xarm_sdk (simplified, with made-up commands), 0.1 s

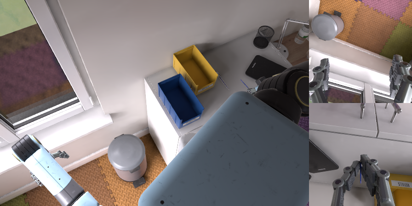R 145 -611 76, 36 -18 -92, 22 97 -10, 2. L 502 241 171, 0 0 -100, 0 100 0, 104. Camera 33 167 1171, 33 -34 -88, -74 -68 -2
right.set_servo_cartesian([144.8, -611.0, 76.0, -173.7, 22.8, 169.6])
right.set_gripper_position(18)
left.set_servo_cartesian([502.1, 241.3, 170.6, 179.9, -0.1, 180.0])
left.set_gripper_position(850)

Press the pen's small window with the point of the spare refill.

right.set_servo_cartesian([164.0, -622.1, 79.6, -164.5, 23.4, 185.8])
right.set_gripper_position(1)
left.set_servo_cartesian([501.5, 241.2, 170.9, 180.0, 0.0, 180.0])
